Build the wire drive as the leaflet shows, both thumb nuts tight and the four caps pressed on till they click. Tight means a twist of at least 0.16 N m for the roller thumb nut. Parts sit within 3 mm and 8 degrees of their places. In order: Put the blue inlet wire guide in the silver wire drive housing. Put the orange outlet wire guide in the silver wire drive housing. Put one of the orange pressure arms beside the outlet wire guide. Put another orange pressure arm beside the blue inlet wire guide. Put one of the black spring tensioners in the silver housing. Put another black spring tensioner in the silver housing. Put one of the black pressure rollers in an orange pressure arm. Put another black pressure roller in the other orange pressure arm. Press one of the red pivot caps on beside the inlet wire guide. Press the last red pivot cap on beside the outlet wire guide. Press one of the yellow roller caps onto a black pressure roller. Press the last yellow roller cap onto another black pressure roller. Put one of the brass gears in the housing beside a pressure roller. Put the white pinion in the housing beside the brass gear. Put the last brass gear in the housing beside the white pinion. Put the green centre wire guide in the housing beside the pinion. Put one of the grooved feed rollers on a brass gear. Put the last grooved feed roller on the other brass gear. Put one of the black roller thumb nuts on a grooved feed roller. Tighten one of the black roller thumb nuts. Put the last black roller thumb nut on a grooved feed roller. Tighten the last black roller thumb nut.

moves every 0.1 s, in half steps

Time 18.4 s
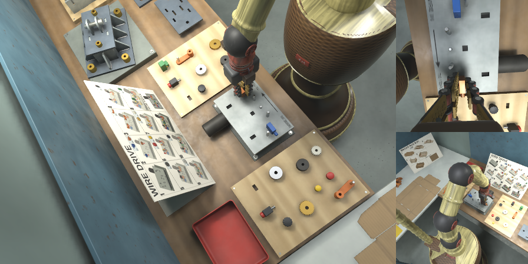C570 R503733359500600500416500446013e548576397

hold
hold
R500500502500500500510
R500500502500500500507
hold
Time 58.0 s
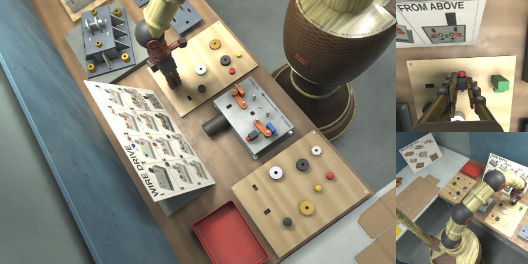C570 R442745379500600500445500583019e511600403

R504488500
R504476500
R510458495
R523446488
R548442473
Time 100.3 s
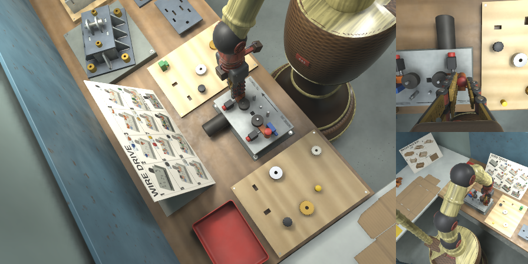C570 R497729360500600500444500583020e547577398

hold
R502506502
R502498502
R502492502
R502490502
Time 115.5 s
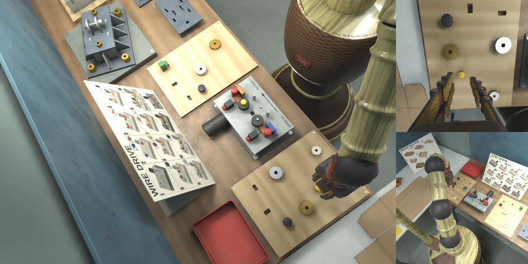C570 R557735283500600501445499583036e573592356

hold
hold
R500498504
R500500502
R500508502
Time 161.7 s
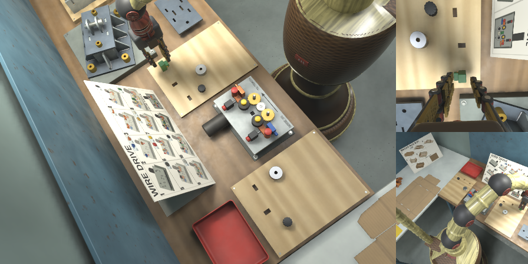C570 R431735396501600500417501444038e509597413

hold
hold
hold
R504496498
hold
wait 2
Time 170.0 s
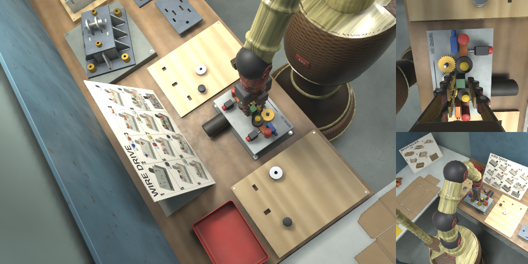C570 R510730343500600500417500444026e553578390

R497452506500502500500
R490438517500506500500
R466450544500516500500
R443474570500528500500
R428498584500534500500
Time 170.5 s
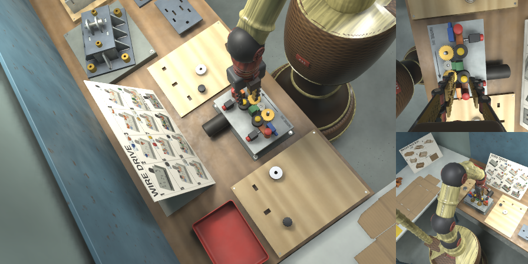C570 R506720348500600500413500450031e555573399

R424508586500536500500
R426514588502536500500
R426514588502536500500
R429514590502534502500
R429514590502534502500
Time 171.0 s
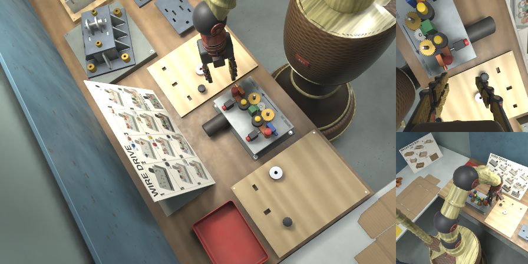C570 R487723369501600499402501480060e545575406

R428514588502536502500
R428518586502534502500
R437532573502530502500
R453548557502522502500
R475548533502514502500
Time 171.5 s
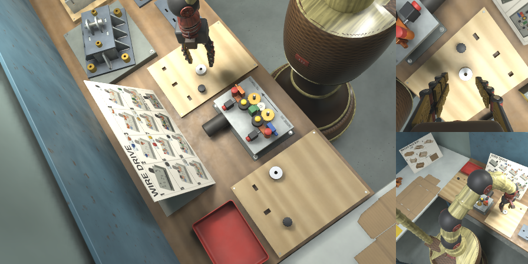C570 R468731391502600500400502510060e532581412

R491538513
R500518502
R504504500
hold
hold
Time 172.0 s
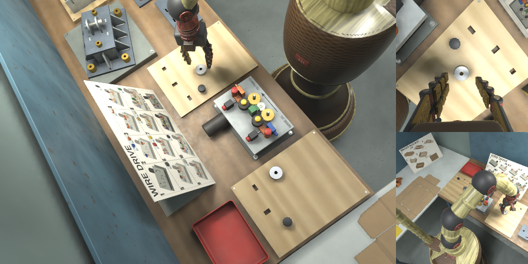C570 R467736393501600500401501512060e528584411

hold
hold
R504498498
R506496497
hold
hold
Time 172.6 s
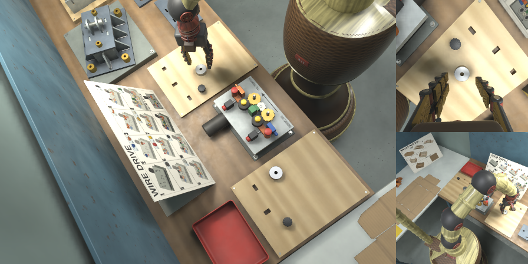C570 R467736392501600500401501512060e529584411

hold
R502508500
R502520500
R504536500
R502544500
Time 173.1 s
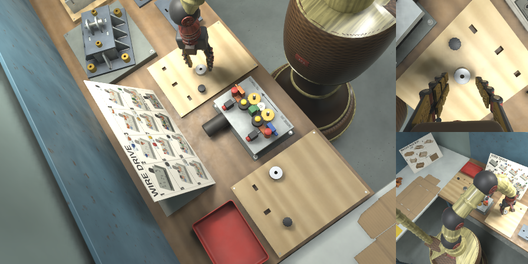C570 R467740392501600500401501512060e526586410

R502538500
R502524502
R502508502
R504500502
hold
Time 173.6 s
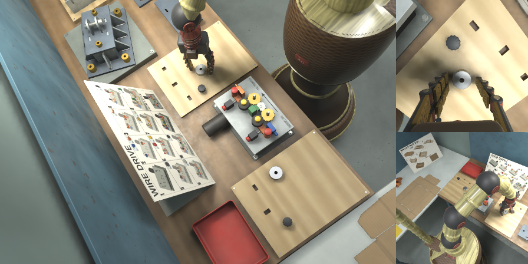C570 R467747392501600500401501512060e523590409

R504496500500500500472
hold
hold
hold
hold
hold
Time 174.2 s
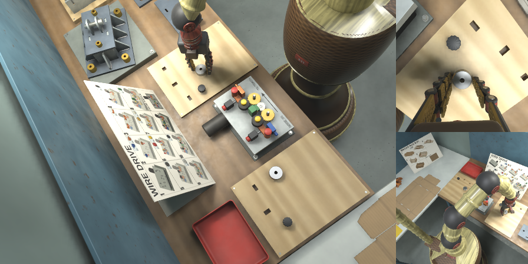C570 R467747392501600500401501512043e523590409

hold
R502498500
hold
hold
Re489496495
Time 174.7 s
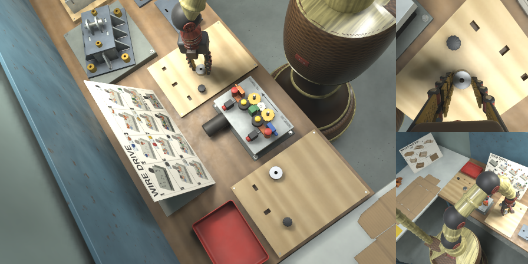C570 R467747392501600500401501512040e523590409

hold
hold
hold
R502486500
R504470500
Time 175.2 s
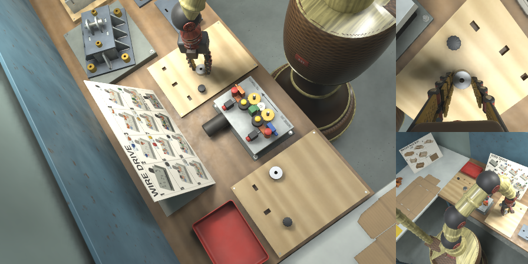C570 R467745392501600500401501512040e522590409

R506442497500502502500
R515420492500504500500
R530408479500510500500
R547414463500518500500
R565434447500524500500
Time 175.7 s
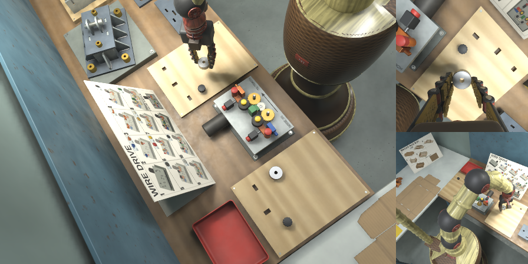C570 R474727387499600500402499521040e536578411

R576454440500528498500
R584470435500530498500
R584478433498532498500
R586480433498532498500
R586480435498532498500
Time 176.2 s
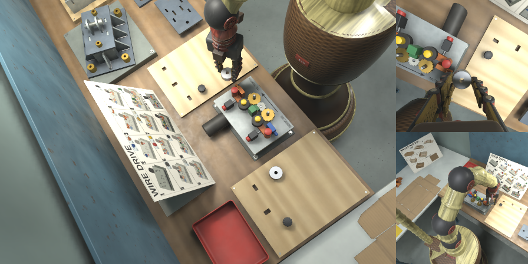C570 R492721372500600501410499544040e551572407

R586480433498532498500
R584486435498532498500
R573506444498528498500
R558528456498522498500
R534538474
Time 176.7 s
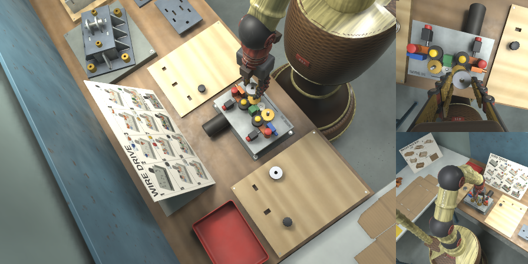C570 R513722356500600501425499566040e560570402

R513530491498504498500
R502516502
hold
hold
R502496502
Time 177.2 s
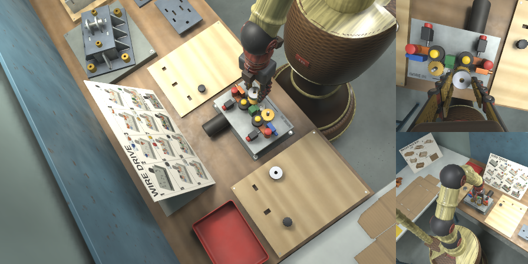C570 R514725356500600500426500567040e558572400

hold
hold
R498496504
hold
R498496504
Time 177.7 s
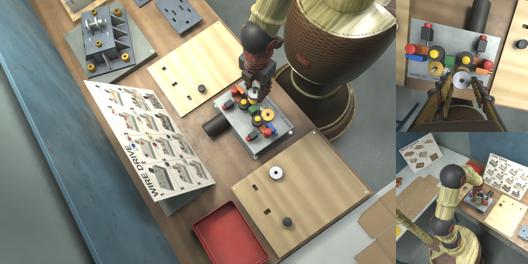C570 R513726356500600500425500567040e558572400

hold
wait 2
R500502504
R500508504
R500510502
R500506502
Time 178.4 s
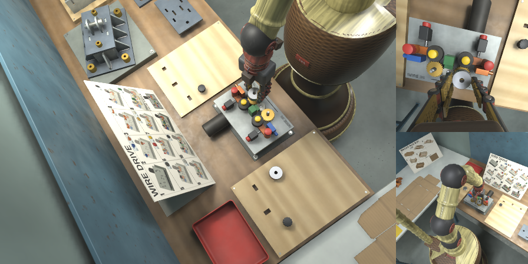C570 R513727356500600500426500567040e557573399

R500506502
R500510504
R500518504
R500522502
R500520502
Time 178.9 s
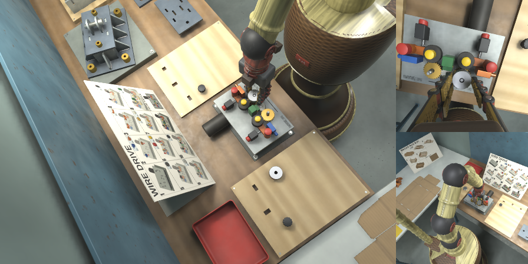C570 R513732356501600500426500567040e555575397

R500512502
R500504502
hold
hold
R500502502500498500510
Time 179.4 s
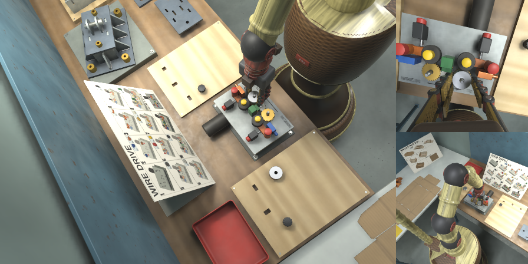C570 R513733356500600500425500567040e554576396

R500502502500498500507
hold
hold
hold
hold
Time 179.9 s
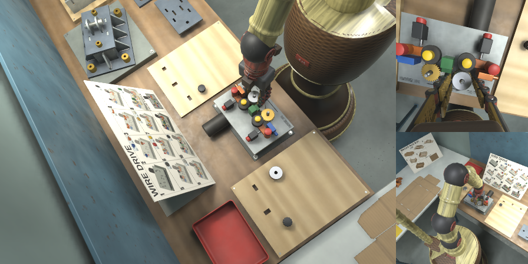C570 R513734356500600500425500566048e553576395

hold
hold
hold
hold
R500488502
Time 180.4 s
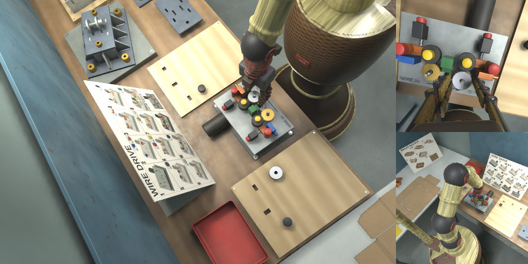C570 R513734356500600500425500566048e554576395

R500476502
R500454502
R502438498500502500512
R504422481
R510420459
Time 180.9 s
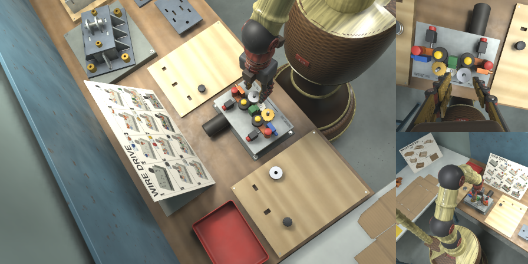C570 R514722354500600500425500567048e560571401

R517440428
R521468407500502500500
R524494397
R524504395500502498500
R526508397500502498500
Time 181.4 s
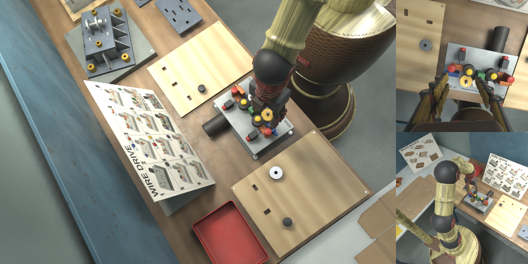C570 R520715329500600501426499568060e562572392

R526508397498502498500
R526510397498502500500
R524516399498504500500
R523532405
R520552418
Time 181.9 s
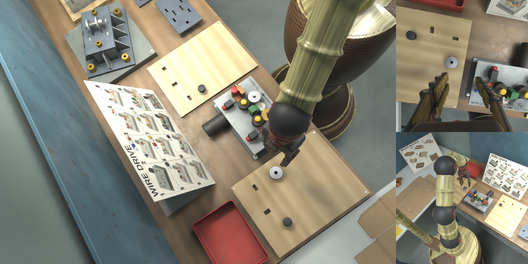C570 R526721303500600502428499570060e561580375

R514570440
R509574465
R505560487496502498500
R502538498
R500516502
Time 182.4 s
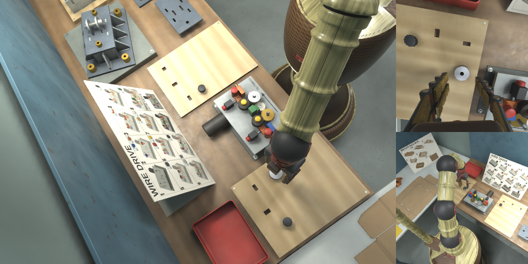C570 R527736296501600501429500570060e558590363

hold
hold
R500510504
R500522504
R500538504
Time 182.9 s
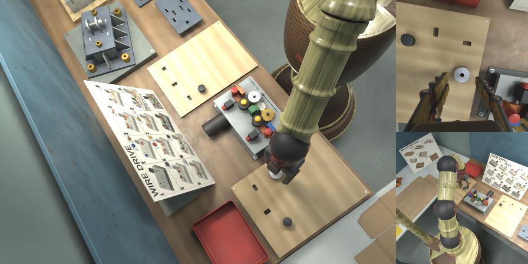C570 R527739296501600500429500570060e557592362

R500544502
R500540502
R500524502
R500508502
R500500504
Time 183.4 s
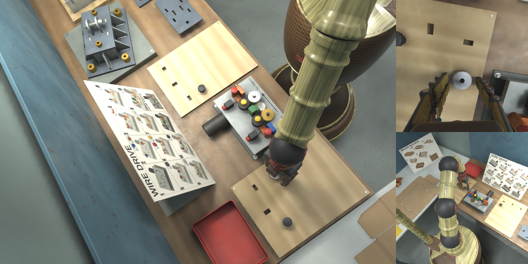C570 R527747296501600500429500570060e555597358

hold
R500496504500500500472
R500496502
hold
hold
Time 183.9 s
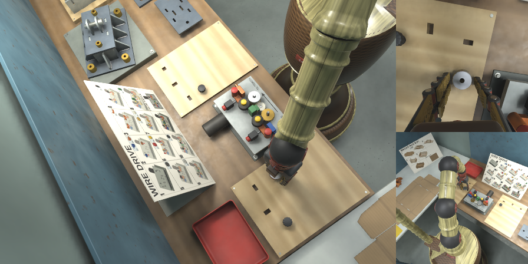C570 R527747296501600500429500570049e555597358

hold
hold
hold
hold
hold
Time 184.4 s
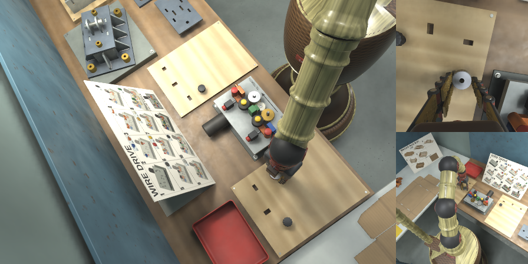C570 R527747296501600500429500570041e555597358

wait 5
R500494504
hold
hold
hold
R500482502
R500466504
R499440508
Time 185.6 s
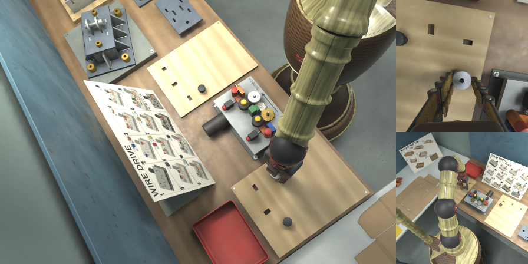C570 R527744296501600500429500570041e556595359

R500418516
R498406536
R496408557
R494426581502502500500
R493442593502504500500
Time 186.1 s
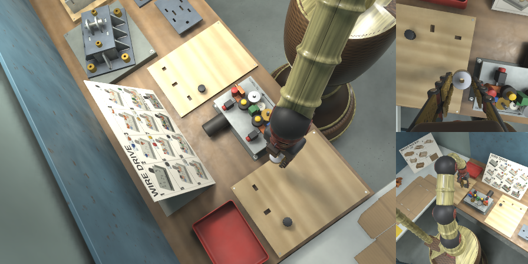C570 R527726304500600499429501570041e561581375

R492458603502504500500
R493464607
R493472609502502500500
R493482605502504500500
R493512589
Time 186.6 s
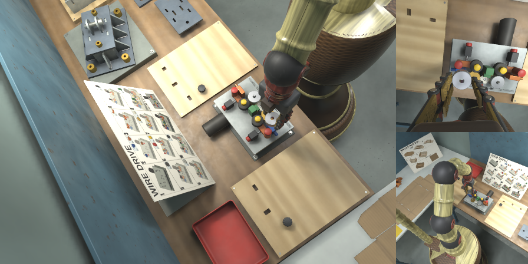C570 R525716333500600499431501573041e565571394

R495542567
R496550537
R497536514
R500514504
R502502504
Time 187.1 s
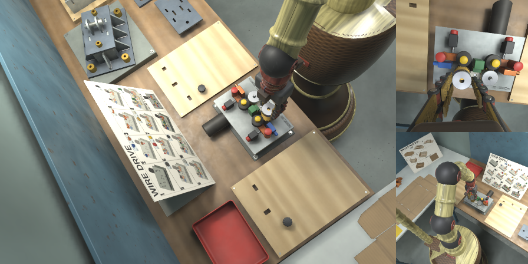C570 R524726341501600501432500573041e562574393

hold
hold
R500500504
R500506504
R500508504
